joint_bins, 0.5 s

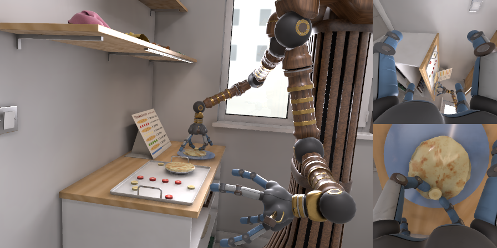R joints 81 69 -119 93 64 -64 57, 529 -531 35, 0 0 -100, 83 -55 0, 38, tips 0 -29 163, 146 0 157, 0 29 163, -146 0 157. L joints 25 -14 64 96 88 -107 131, 239 560 143, 92 -31 -25, 39 62 68, 195, tips 0 110 179, 110 0 179, 0 -110 179, -110 0 179. Torso joints 518. Base. Camera 213 1417 512, 20 -97 -16, -98 -21 5

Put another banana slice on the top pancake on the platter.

131 135 134 153 128 114 160 55 128 126 128 128 128 128 128 129 128 128 128 128 128 128 128 128 128 128 128 255 128 128 128 128 128 128 128 128 128 128 128 128 128 128 128 128
